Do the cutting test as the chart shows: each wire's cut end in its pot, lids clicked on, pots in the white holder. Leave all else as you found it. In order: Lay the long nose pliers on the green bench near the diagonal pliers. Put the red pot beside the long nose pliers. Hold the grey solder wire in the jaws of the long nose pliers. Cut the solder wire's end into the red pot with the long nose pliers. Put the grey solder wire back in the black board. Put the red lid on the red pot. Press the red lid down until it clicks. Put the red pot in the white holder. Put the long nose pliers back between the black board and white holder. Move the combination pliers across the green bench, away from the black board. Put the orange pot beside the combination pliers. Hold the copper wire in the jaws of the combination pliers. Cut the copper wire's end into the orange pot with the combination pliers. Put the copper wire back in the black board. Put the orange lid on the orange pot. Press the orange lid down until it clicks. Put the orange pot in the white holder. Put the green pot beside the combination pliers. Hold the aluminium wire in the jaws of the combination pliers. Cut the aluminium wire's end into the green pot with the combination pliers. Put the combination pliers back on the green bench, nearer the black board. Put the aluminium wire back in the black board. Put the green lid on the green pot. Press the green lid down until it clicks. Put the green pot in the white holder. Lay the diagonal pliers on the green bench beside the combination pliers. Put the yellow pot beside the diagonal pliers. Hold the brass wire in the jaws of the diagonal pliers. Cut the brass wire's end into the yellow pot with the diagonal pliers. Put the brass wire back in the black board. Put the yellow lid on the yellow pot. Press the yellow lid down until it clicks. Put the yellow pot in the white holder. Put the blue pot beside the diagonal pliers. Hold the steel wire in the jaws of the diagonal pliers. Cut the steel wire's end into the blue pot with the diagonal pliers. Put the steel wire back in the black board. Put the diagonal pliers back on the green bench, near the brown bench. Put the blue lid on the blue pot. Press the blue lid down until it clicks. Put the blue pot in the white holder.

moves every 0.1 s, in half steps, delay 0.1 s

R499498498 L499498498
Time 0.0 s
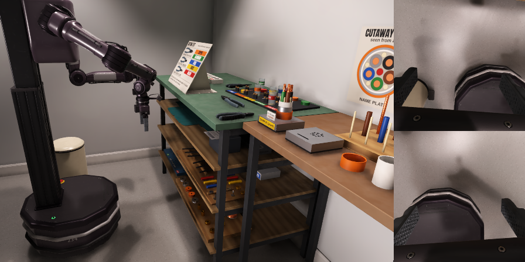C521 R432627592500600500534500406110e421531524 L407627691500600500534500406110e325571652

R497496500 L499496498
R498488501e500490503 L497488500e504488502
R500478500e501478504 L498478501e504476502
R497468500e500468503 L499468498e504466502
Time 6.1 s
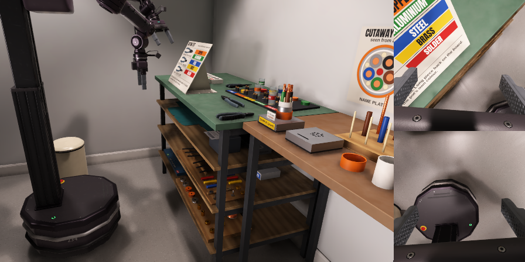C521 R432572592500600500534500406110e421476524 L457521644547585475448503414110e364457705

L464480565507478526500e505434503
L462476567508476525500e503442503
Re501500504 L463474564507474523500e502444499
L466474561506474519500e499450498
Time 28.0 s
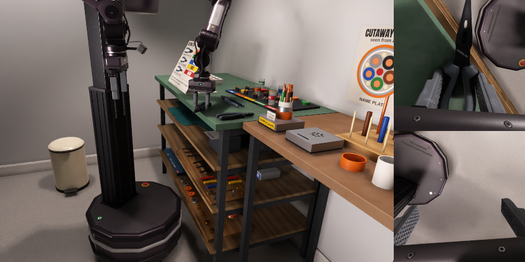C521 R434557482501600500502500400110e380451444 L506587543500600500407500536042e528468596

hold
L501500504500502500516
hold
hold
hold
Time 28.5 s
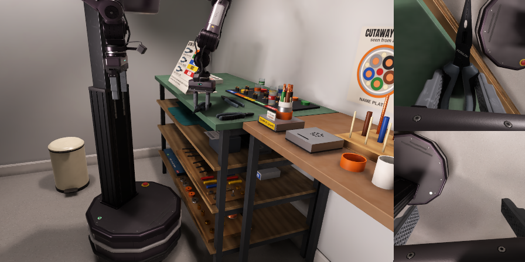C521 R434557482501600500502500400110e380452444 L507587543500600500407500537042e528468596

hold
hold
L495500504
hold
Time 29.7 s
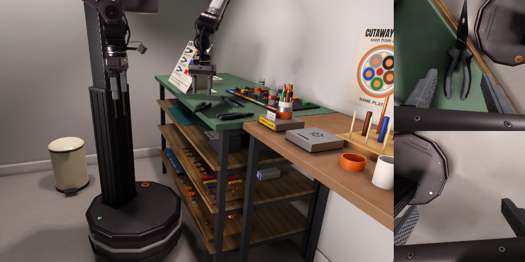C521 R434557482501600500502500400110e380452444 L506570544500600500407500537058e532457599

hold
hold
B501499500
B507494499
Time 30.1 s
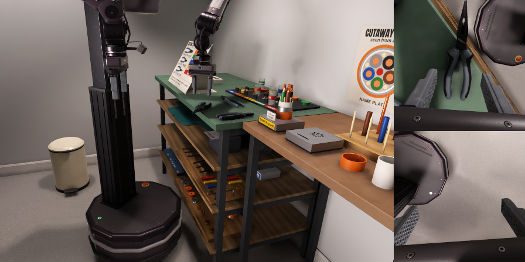C521 R434557482501600500502500400110e380451444 L507570543500600500407500537058e532457599

B517483498
B527472498
B534466497
B536465497
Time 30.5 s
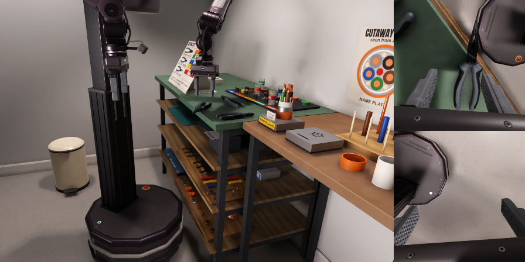C521 R437557472501600499502499400110e383452435 L510570533500600499407501537058e534457589

B532468497
B524476498
B512488499
hold
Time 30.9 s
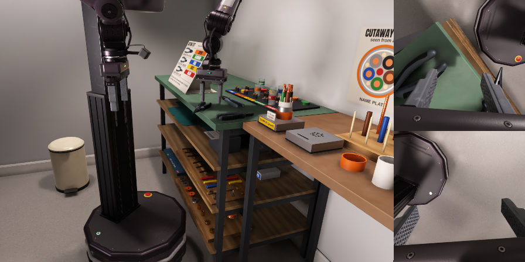C521 R442558451501600501501501400110e387451416 L515570511500600501408500538058e540457569

hold
hold
hold
hold
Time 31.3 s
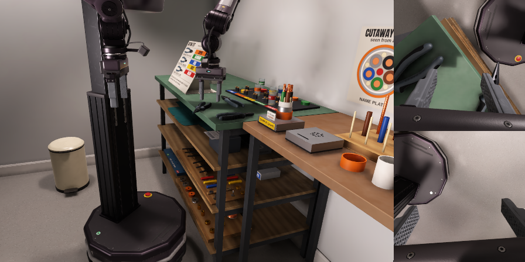C521 R441557455501600500501500400110e387452415 L514569516500600499408500538058e541457570

hold
hold
hold
hold
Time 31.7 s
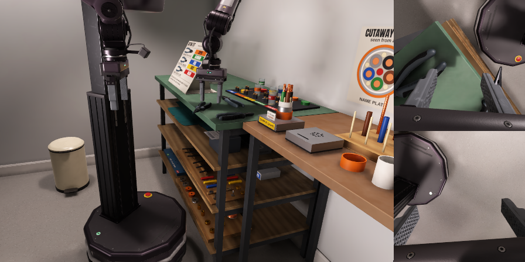C521 R442558453501600500501500400110e387451415 L515570513500600500408500538058e540457568

L504498507500500500494
L524498516500498500500
R503500503498500501500 L547496530500496500500
L568494545500494500500
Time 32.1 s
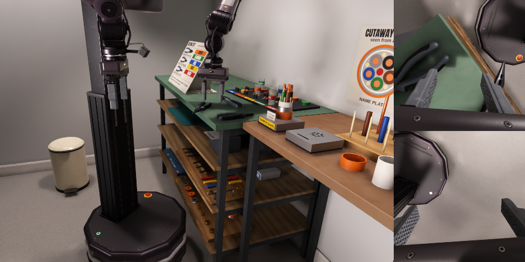C521 R441557453501600500501500400110e387451415 L518569516500600500407500537058e541457571

L578492554500494500500
L582492559500494500500e507474560
L581492557500494500500
L581492554499494498500e497498561
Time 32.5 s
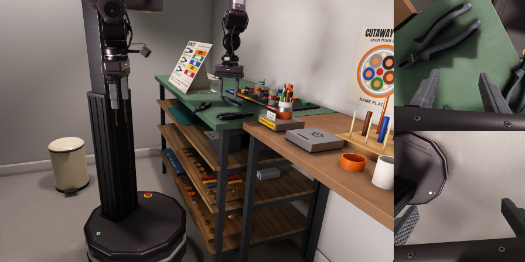C521 R442557454500600499501499400110e388452415 L536568527500600500406500533052e543452583

R497498500 L582492556499496498500
L582494559500496500500
L582492556500494500500
L582492556500494500500
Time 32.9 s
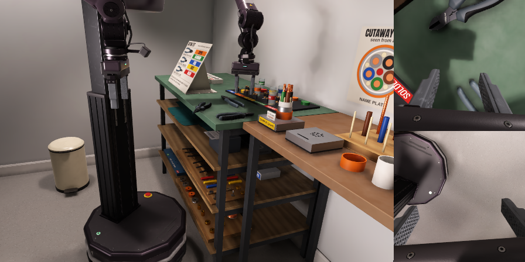C521 R442557454500600499501499400110e388452415 L554567540500600500404500529052e542451596

L581492554500494500500
L581492554500494500500
R498500501 L581492554500494500500e500490500
L581492554502494499500
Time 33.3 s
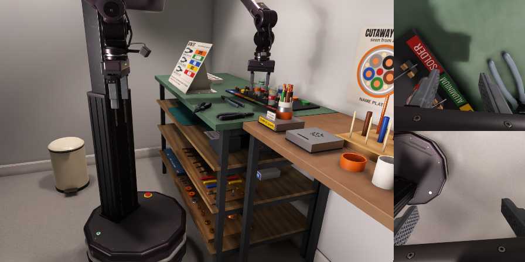C521 R442557454500600499501499400110e388452415 L572565552499600499403500525052e541449601

L578490551500494497500
L565492545499494498500
L550494536500496500500e501516489
L527496519e499516490
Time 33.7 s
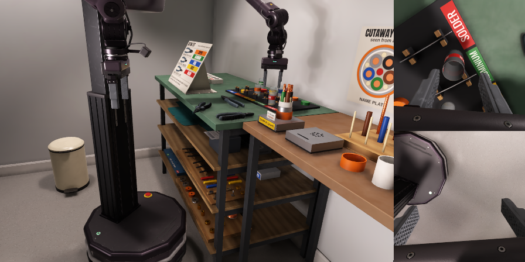C521 R442557454500600499501499400110e388452415 L589564562500600499402500521052e541449601

hold
hold
hold
hold
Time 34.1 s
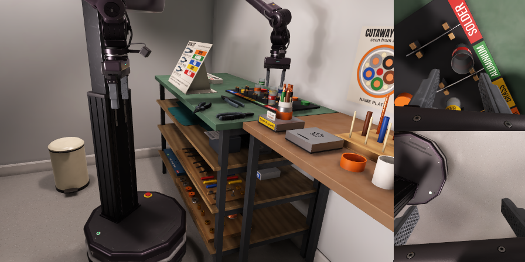C521 R442557454500600499501499400110e388452415 L591563563500600500402500520052e541451600

L498498501500498500500
L496512498
L490538488
L488552484
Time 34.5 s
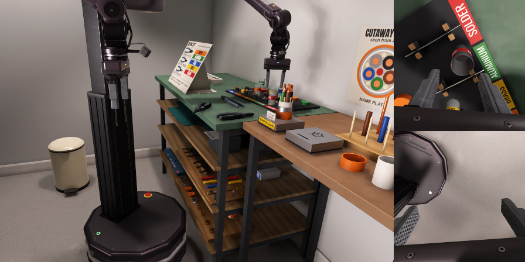C521 R442557454500600499501499400110e388452415 L591566563500600500402500520052e541451600

L492548488
L496544495
L497542500
L497530503
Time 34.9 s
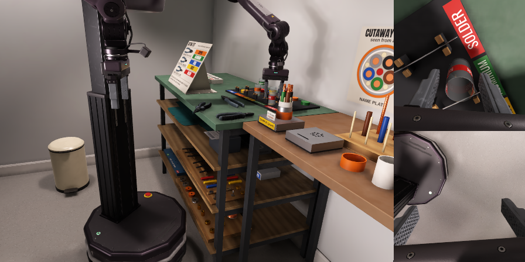C521 R442557454500600499501499400110e388452415 L589577561500600500402500520052e541459594

L496512501
hold
hold
hold
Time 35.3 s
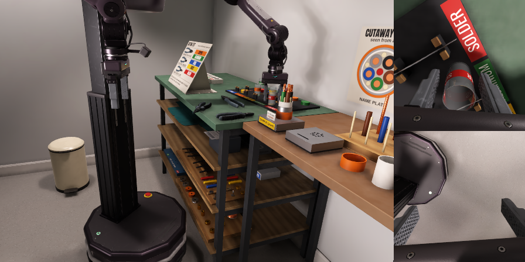C521 R442557454500600499501499400110e388452415 L589580561500600500402500520052e540462592

L498498501
L498498501502500499497
hold
hold
hold
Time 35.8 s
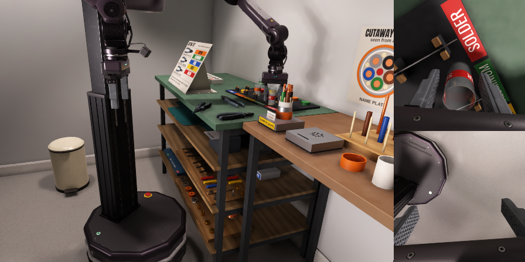C521 R442557454500600499501499400110e388452415 L589580561500600500402500520052e540462592

L497498503500500500497
L498498501500500500497
hold
L497500500500500500497
